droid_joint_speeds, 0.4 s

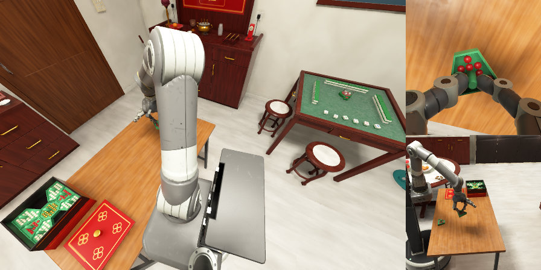R joints 91 24 43 110 -31 58 -64, 369 -398 196, 9 1 -100, 99 14 9, 7, tips 0 -18 175, 30 123 158, 0 13 177, -30 122 159. Torso joints 751. Base. Head -76 53. Camera -42 84 812, 15 -58 -80, -97 -25 0

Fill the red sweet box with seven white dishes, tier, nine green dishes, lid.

[-0.38, -0.09, 0.16, 0.17, 0.03, -0.08, 0.17, 1.00, 0.000, 0.000, 0.000, 0.000, 0.000, 0.000, 0.000, 0.000, 0.000, 0.000, 0.000, 0.000, 0.000, 0.000, 0.000, 0.000, 0.00, 0.00]
